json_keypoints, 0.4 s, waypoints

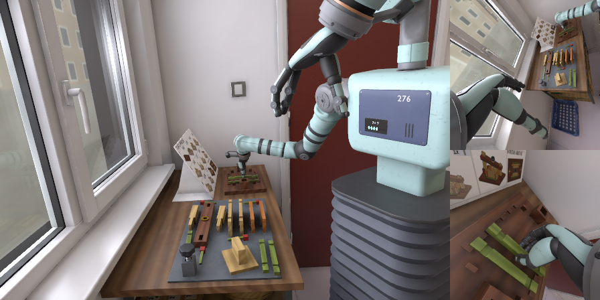R 148 -707 50, 6 15 -99, -48 -87 -16, 12, tips 13 30 104, 20 54 105, 3 56 106. L 479 138 494, 0 0 -100, -34 94 0, 81, tips 13 10 103, 18 -89 104, 3 -90 105. Base. Camera 772 461 557, -40 -88 -27, -90 43 -8
{"right": {"points": [141.6, -724.9, 167.9, 155.8, -693.0, 52.0, 140.8, -720.4, 47.0], "thumb": [12.6, 30.5, 104.1], "index": [19.6, 53.7, 104.7], "middle": [2.8, 55.7, 106.2]}, "left": {"points": [479.3, 138.2, 614.3, 461.9, 185.7, 494.4, 496.2, 91.1, 494.2], "thumb": [12.7, 10.3, 103.3], "index": [17.8, -89.0, 104.3], "middle": [3.4, -89.5, 105.2]}, "base": [0.0, 0.0, 0.000]}

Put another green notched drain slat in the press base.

{"right": {"points": [144.7, -727.1, 162.7, 154.1, -697.9, 46.3, 144.4, -715.1, 42.9], "thumb": [13.7, 42.1, 100.0], "index": [18.3, 47.0, 102.7], "middle": [3.1, 52.6, 105.4]}, "left": {"points": [479.1, 139.8, 614.2, 461.8, 186.3, 494.0, 496.4, 91.8, 494.5]}, "base": [-0.1, 0.0, 0.001]}
